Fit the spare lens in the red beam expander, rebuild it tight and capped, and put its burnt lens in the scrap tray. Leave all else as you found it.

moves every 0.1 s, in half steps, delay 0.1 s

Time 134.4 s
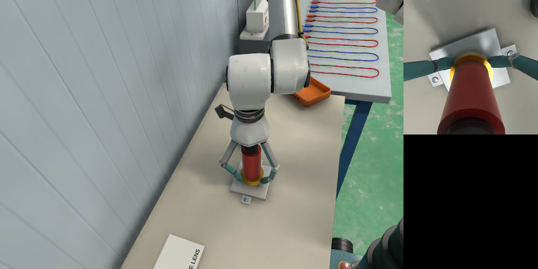C544 R508644355500600500598500520050t500470698i527516699m472517699e543538433

R504498498500650500500t500536488i454473479
R503498496500650500500m546472479
R503498496500650500500t500537487i453473478e502494499
R503498496500650500500
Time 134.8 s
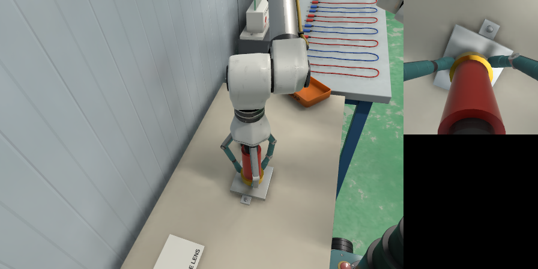C544 R508644355500600500583500444050t500469698i527516699m472516699e543537433

R503496496500650500500
R502498495500650500500e502494499
R502498495500650500500
R502496495502650499500
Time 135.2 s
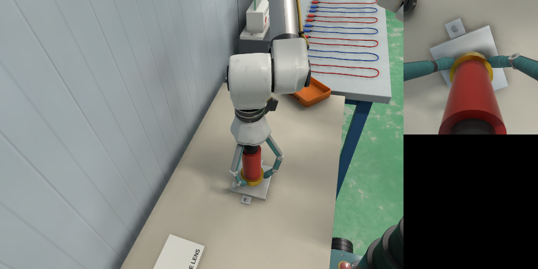C544 R509644355500600499519500402050t500470698i527516699m472516699e544537433

R500496496502650499500
R500496496500650500500e503496501
R500498496500652500500
R500498496500652500500
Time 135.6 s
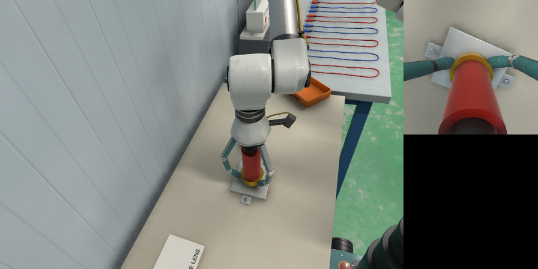C544 R509644355500600500443500418050t500470698i527516699m472516699e543536432

R500498496500650500500e503496501
R498496496500650500500
R498496496500650500500
R499496498500650500500e504492500
